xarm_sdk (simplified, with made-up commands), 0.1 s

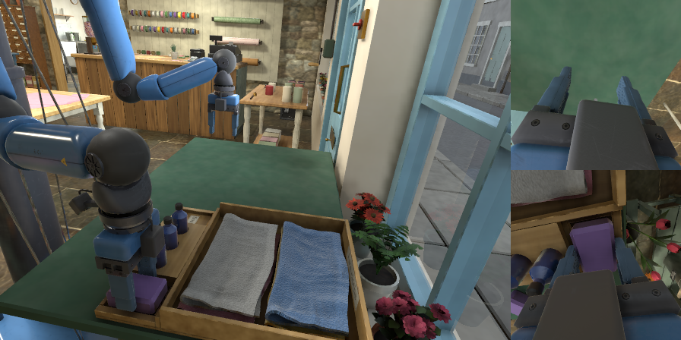R 480 -350 817, 0 0 -100, -1 -100 0, 54. L 449 280 896, 0 0 -100, -100 1 0, 69. Base. Camera 706 -673 1189, -13 91 -40, 98 17 6
right.set_servo_cartesian([480.2, -349.6, 816.9, -179.9, 0.1, -0.4])
right.set_gripper_position(486)
left.set_servo_cartesian([448.7, 280.0, 896.5, 179.8, 0.0, -90.3])
left.set_gripper_position(628)
base.move(0.0, 0.0, 0.0)

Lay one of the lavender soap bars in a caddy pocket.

right.set_servo_cartesian([479.4, -349.3, 813.6, -179.9, 0.1, -0.4])
right.set_gripper_position(453)
left.set_servo_cartesian([448.7, 280.4, 896.4, 179.8, 0.0, -90.3])
base.move(0.0, -0.1, 0.0)
